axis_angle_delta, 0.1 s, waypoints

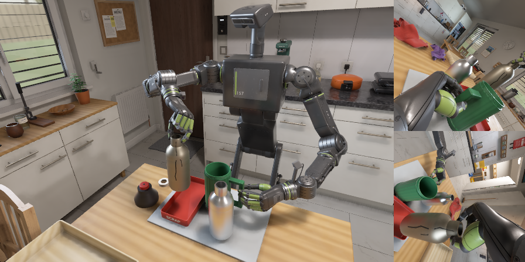R 570 -116 335, 58 -4 -82, 7 100 0, 22, tips 16 21 124, 18 70 126, 6 45 63, -10 43 56, -22 42 51. L 503 103 129, -5 -99 -14, -100 5 0, 16, tips 15 -29 125, 21 -60 125, 4 -61 126, -13 -61 122, -27 -57 109. Base. Camera 1141 280 703, -78 -43 -45, -46 88 -5

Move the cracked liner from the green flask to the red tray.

right position: 0.0 0.0 -6.0; rotation: -0.33 -0.24 0.91 0.7; gripper: 0.7; thumb: 0.2 2.8 -0.8; index: 0.1 -2.7 -1.0; middle: 0.0 -0.1 0.0; ring: 0.0 0.0 0.0; little: 0.1 0.0 0.1
left position: 0.0 0.0 0.0; rotation: 0.30 -0.65 -0.70 0.3; gripper: 0.2; thumb: 0.2 -3.4 -1.4; index: -0.1 2.3 -1.1; middle: 0.0 0.4 -0.2; ring: 0.0 0.3 -0.1; little: 0.0 0.0 0.0
base: 0.0 0.1 0.0
